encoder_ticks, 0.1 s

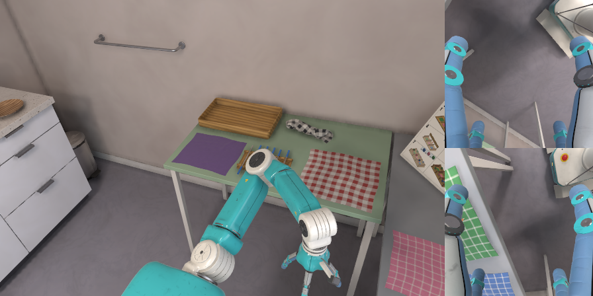R joints 108 20 -69 87 98 -100 -28, 408 32 160, 9 -9 -99, -45 88 -12, 126, tips 0 -73 123, 72 0 123, 0 72 123, -72 0 123. L joints 117 102 -83 128 -58 98 -39, 310 356 228, 0 0 -100, 0 -100 0, 126, tips 0 73 123, 73 0 123, 0 -73 123, -73 0 123. Torso joints 329. Base. Camera 366 -174 1095, -37 69 -62, 91 41 -9
3273,2281,1260,3039,3161,913,1733,126,0,-73,123,72,0,123,0,72,123,-72,0,123,3380,3212,1098,3505,1388,3166,1606,126,0,73,123,73,0,123,0,-73,123,-73,0,123,329,0,0,2048

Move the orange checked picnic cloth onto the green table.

3288,2286,1242,3021,3144,915,1618,126,0,-73,123,72,0,123,0,72,123,-72,0,123,3382,3212,1099,3504,1389,3168,1606,126,0,73,123,73,0,123,0,-73,123,-73,0,123,328,0,0,2048
